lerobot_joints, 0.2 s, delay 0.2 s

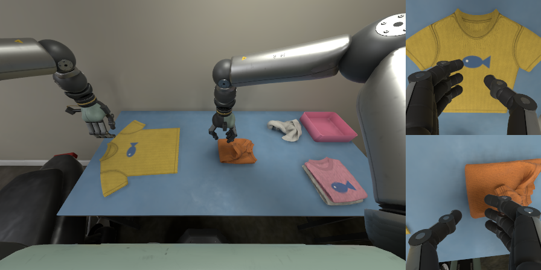R joints 115 15 -119 95 -70 21 -103, 541 -88 123, 0 -7 -100, 0 -100 7, 35, tips 0 -27 145, 23 25 146, 0 25 147, -23 26 146. L joints 132 50 -141 94 -72 24 -54, 540 414 165, 0 0 -100, 100 0 0, 32, tips 0 26 145, 23 -24 147, 0 -24 147, -23 -24 146. Torso joints 658. Base. Head 0 49. Camera 134 3 602, 66 0 -75, 0 -100 0
{"right_j1.pos": 114.6, "right_j2.pos": 15.3, "right_j3.pos": -118.5, "right_j4.pos": 94.9, "right_j5.pos": -70.3, "right_j6.pos": 20.6, "right_j7.pos": -103.2, "right_grip.pos": 28, "right_thumb_x.pos": 0.0, "right_thumb_y.pos": -27.2, "right_thumb_z.pos": 145.1, "right_index_x.pos": 23.0, "right_index_y.pos": 25.3, "right_index_z.pos": 146.3, "right_middle_x.pos": 0.0, "right_middle_y.pos": 25.2, "right_middle_z.pos": 146.5, "right_ring_x.pos": -23.0, "right_ring_y.pos": 25.5, "right_ring_z.pos": 146.3, "left_j1.pos": 132.3, "left_j2.pos": 50.0, "left_j3.pos": -140.9, "left_j4.pos": 93.8, "left_j5.pos": -72.3, "left_j6.pos": 24.4, "left_j7.pos": -54.0, "left_grip.pos": 25, "left_thumb_x.pos": 0.0, "left_thumb_y.pos": 25.7, "left_thumb_z.pos": 145.2, "left_index_x.pos": 23.0, "left_index_y.pos": -23.6, "left_index_z.pos": 146.5, "left_middle_x.pos": 0.0, "left_middle_y.pos": -23.7, "left_middle_z.pos": 146.7, "left_ring_x.pos": -23.0, "left_ring_y.pos": -23.6, "left_ring_z.pos": 146.4, "t1.pos": 658.4, "forward.pos": 0.0, "left.pos": 0.0, "turn_left.pos": 0.0, "pan.pos": 0.1, "tilt.pos": 48.7}

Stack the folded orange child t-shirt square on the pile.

{"right_j1.pos": 114.1, "right_j2.pos": 15.1, "right_j3.pos": -118.9, "right_j4.pos": 94.7, "right_j5.pos": -70.0, "right_j6.pos": 20.2, "right_j7.pos": -103.5, "right_grip.pos": 27, "right_thumb_x.pos": 0.0, "right_thumb_y.pos": -27.5, "right_thumb_z.pos": 145.2, "right_index_x.pos": 23.0, "right_index_y.pos": 25.1, "right_index_z.pos": 146.4, "right_middle_x.pos": 0.0, "right_middle_y.pos": 25.0, "right_middle_z.pos": 146.6, "right_ring_x.pos": -23.0, "right_ring_y.pos": 25.4, "right_ring_z.pos": 146.3, "left_j1.pos": 132.3, "left_j2.pos": 50.0, "left_j3.pos": -140.9, "left_j4.pos": 93.7, "left_j5.pos": -72.3, "left_j6.pos": 24.5, "left_j7.pos": -54.0, "left_grip.pos": 25, "left_thumb_x.pos": 0.0, "left_thumb_y.pos": 25.5, "left_thumb_z.pos": 145.1, "left_index_x.pos": 23.0, "left_index_y.pos": -23.7, "left_index_z.pos": 146.5, "left_middle_x.pos": 0.0, "left_middle_y.pos": -23.8, "left_middle_z.pos": 146.7, "left_ring_x.pos": -23.0, "left_ring_y.pos": -23.8, "left_ring_z.pos": 146.4, "t1.pos": 658.4, "forward.pos": 0.0, "left.pos": 0.0, "turn_left.pos": 0.0, "pan.pos": 0.3, "tilt.pos": 48.7}
